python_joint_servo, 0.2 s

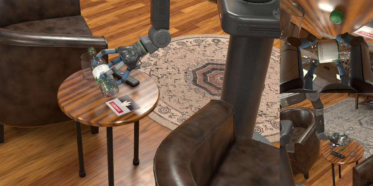R joints -11 72 6 108 -6 -60 -74, 564 189 592, 81 32 -50, -16 93 34, 78, tips 0 -48 146, 49 -4 146, -2 46 146, -47 5 146. Camera 354 1509 1433, 4 -82 -57, -100 -7 2
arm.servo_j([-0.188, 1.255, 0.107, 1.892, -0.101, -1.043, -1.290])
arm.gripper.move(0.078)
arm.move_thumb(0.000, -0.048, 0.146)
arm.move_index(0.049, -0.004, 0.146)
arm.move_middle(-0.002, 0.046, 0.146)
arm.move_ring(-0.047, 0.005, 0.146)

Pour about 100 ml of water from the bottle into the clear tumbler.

arm.servo_j([-0.172, 1.245, 0.118, 1.901, -0.116, -1.032, -1.261])
arm.gripper.move(0.063)
arm.move_thumb(0.000, -0.032, 0.143)
arm.move_index(0.027, 0.000, 0.142)
arm.move_middle(0.000, 0.028, 0.142)
arm.move_ring(-0.027, 0.000, 0.142)
